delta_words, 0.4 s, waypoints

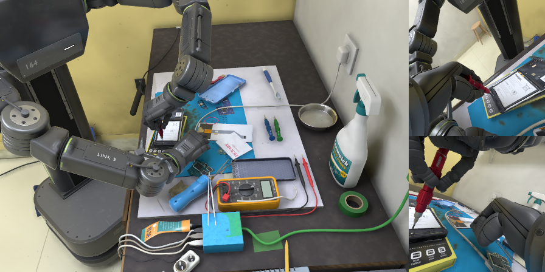R -51 669 674, 26 69 67, 64 -64 42, 0, tips 18 36 68, 15 37 103, 5 36 63, -8 34 55, -18 32 50. L -146 615 683, -2 100 7, 100 2 0, 4, tips 13 -32 104, 20 -51 106, 5 -45 103, -9 -36 47, -19 -35 43. Camera 707, -3 69 72, 100 5 0

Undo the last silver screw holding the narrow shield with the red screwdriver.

R away 1t500501500i499502500m500500500r500500500 L right 2 down 2 tipaway 0 close 4t503491497i498512496m500498501r500500500l500500500
